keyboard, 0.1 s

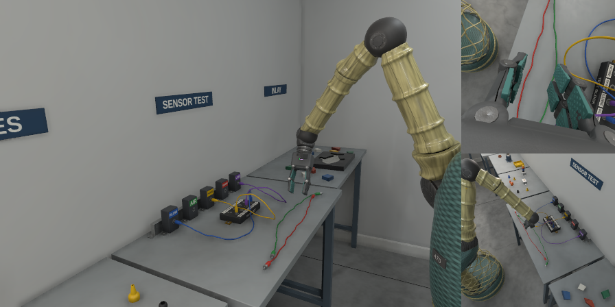R 254 444 1210, -24 87 -44, -88 -1 47, 44. Base. Camera 590, -1 23 97, 100 4 0

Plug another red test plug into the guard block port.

> a11 f1 s22 k3 j2 z2
